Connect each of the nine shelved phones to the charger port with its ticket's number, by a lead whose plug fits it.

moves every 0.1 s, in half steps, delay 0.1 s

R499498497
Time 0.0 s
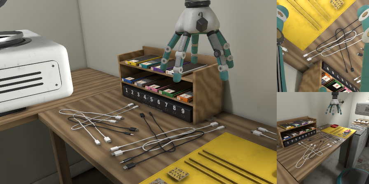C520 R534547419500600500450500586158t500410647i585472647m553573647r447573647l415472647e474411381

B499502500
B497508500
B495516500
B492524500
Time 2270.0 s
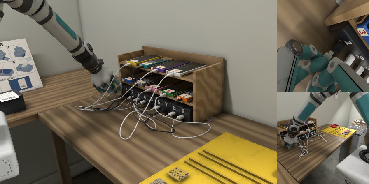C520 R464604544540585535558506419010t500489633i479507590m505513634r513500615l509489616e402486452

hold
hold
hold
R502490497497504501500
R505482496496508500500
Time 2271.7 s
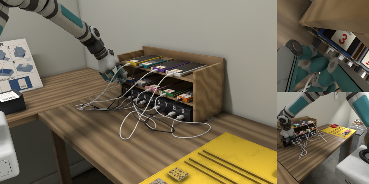C520 R473594544543589513541494409009t500490633i479507590m505513634r513500615l509489616e403490457

hold
hold
R502498501
R505498503
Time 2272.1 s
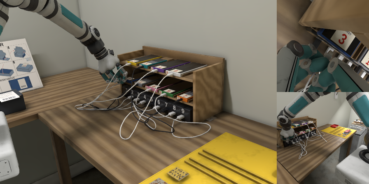C520 R472594544543589513541494409010t500489633i479507590m505513634r513500615l509489616e403490457

R507498504
R505496503
R504498500
hold
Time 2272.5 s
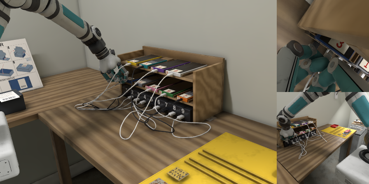C520 R474594546543589513541494409009t500489633i479507590m505513634r513500615l509489616e404491458

R501498498
hold
R501496498
R500496500
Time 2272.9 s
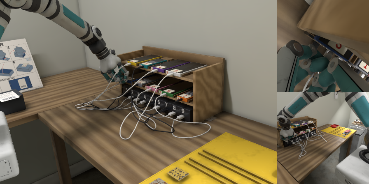C520 R474594546543589513541494409009t500489633i479507590m505513634r513500615l509489616e404491458

hold
R501498498
hold
R502500497
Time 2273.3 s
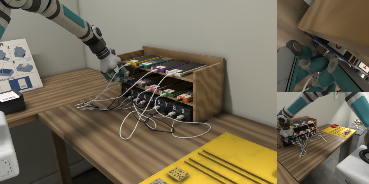C520 R474594546543589513541494409009t500490633i479507590m505513634r513500615l509489616e404491458

R501498498
hold
hold
R501498498
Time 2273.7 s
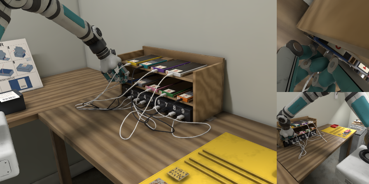C520 R474594546543589513541494409010t500489633i479507590m505513634r513500615l509489616e404491458

R503498499
hold
hold
R501496498500498500500
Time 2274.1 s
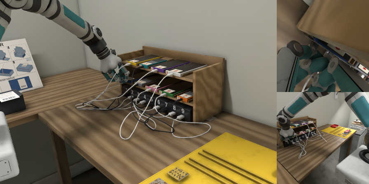C520 R475594546543589513541494409009t500489633i479507590m504514634r513500615l509489616e405491458

R503496499500496500500
R504496497501494498500
R502498497501494498500
R501498498500494500500
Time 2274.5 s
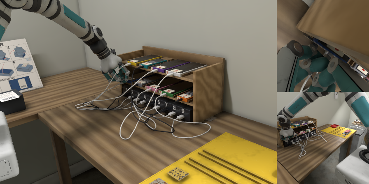C520 R475594546543589515544494410009t500490633i479507590m504514634r513500615l509489616e405491458

R501498498500494500500
R501496498500494500500
R500496496500496500500
R502498497500496500500
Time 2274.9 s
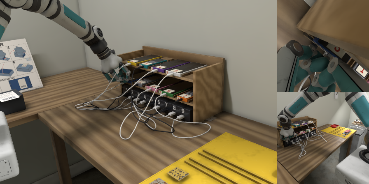C520 R475594546542589516548493412009t500490633i479507590m504514634r513500615l509489616e405490457

R501498498500494500500
hold
hold
hold
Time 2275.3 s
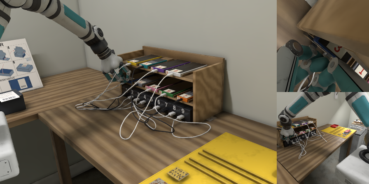C520 R476594546542589517550493414009t500490633i479507590m504513634r513500615l509489616e405490457

hold
Rr498492492l503508493
Rt500507495
Rt500508495
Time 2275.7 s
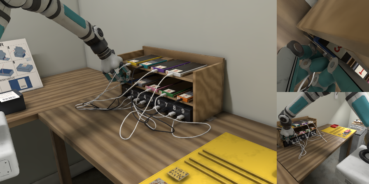C520 R476594547542589517550493414009t500489633i479507590m504514634r513500615l509489616e405490457

hold
hold
Rt500508500m501493500
Rt500513493
Rt500512493
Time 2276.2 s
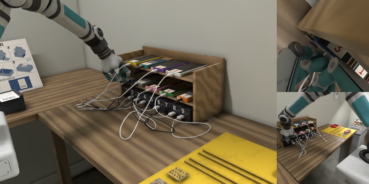C520 R475594547542589517550493414009t500491635i479507590m505514636r513500615l509490616e405490457

Rt500510493m498491496
Rt500508494m497490495
Rm497489495
hold
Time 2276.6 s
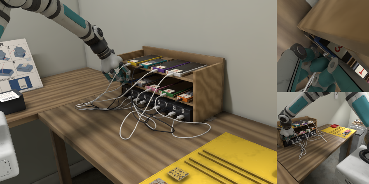C520 R475594547542589517550493414008t500494635i479507590m506516638r513500615l509490616e405490457

Rm497489495
hold
hold
hold
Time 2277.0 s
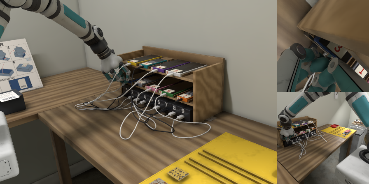C520 R475594546542589517550493414007t500494635i479507590m506515639r513500615l509490616e405490457

Rm499494497r498492492
hold
hold
hold
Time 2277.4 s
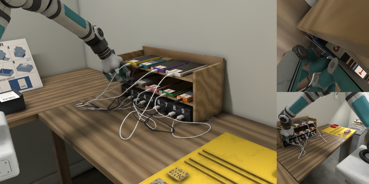C520 R476594546542589517550493414001t500496633i479507589m504508636r513501615l509490615e405490457

hold
R500498496
hold
R500496496
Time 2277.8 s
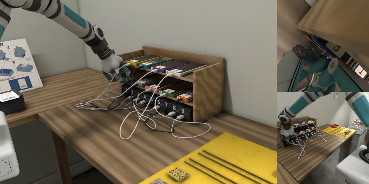C520 R476594546542589517550493414001t500497633i479507589m505508636r513501615l509490615e405490457

R502496497
R502496497m499496498
R502496497m500495499
hold
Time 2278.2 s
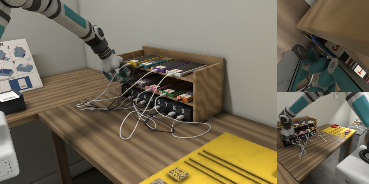C520 R476594546542589517550493414001t500496633i479507589m505508636r513501615l509490615e405490456

R500496496m500495499
Rm500495499
Rm500495499
Rm501494499
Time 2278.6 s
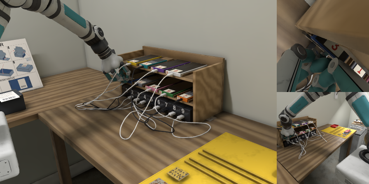C520 R476593546542589517550493414001t500496634i479507589m505507638r513501615l509490615e405490456

hold
R501498498503500499500
hold
R499496497504500497500m501494499
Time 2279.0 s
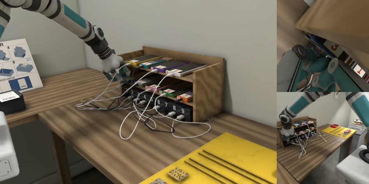C520 R476594546542589518550494414001t500495634i479507589m505506638r513501615l508490615e405490456

R499496497505500496500
R501496498
R501498498502500497500
R502500497502500497500m501494498
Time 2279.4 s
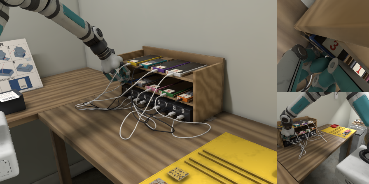C520 R477593546544587520550495413001t500495635i479507589m505506639r513501615l508490615e404489455

R499498497504500497500
hold
hold
hold
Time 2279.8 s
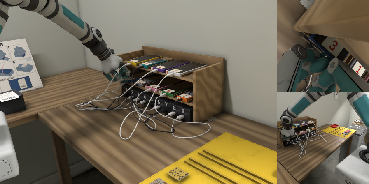C520 R477593546546586522550495413001t500495635i479507589m505506639r513501615l508490615e404489455

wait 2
Rr499496497l502503497
hold
R499496497
hold
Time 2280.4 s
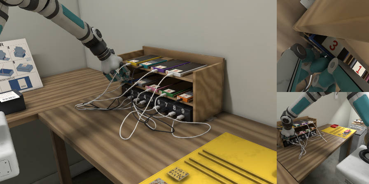C520 R477593546546586521550495413001t500495635i479507589m505505639r513501615l509490616e404489455

R499494497
hold
R499494497
R497492496
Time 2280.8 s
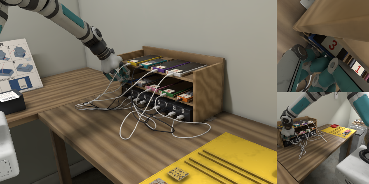C520 R477593546546586521550495413001t500495635i479507590m505505639r513501615l509490616e404489455

R494490494501502498500
R490488492504504497500m501494499
R484490489509508496500
R477490487510512494500
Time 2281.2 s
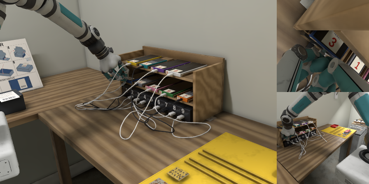C520 R475591545548585522548496412001t500495635i479507590m506505640r513501615l509490616e403488454

R474492485510514494500
R476492486513514493500
R481494489510510494500
R487494490506508497500
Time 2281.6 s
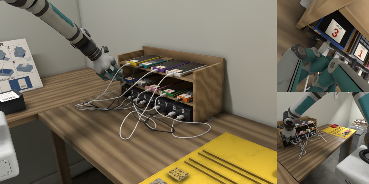C520 R470589543554581524539502408001t500495635i479507590m506505640r513501615l509490616e399484450

R492496493
hold
hold
hold
R502500497508500493500r497486484l506514485
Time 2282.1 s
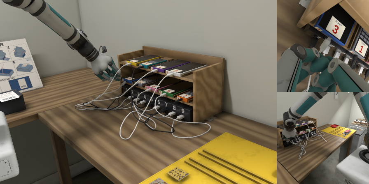C520 R469589542555580524536503407001t500495635i479507590m506505640r513501615l509490616e397484449

R502502497518498487500
R500504496521496487500
R500506496520496488500
R499502497513498493500
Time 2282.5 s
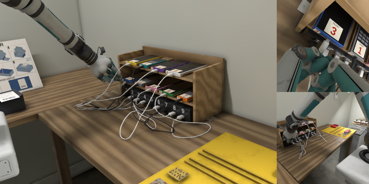C520 R470590542561571535538512408002t500494635i479507589m506505640r513501614l508490615e397482447

R498498499
hold
R499498497
Rt500497501m504508506
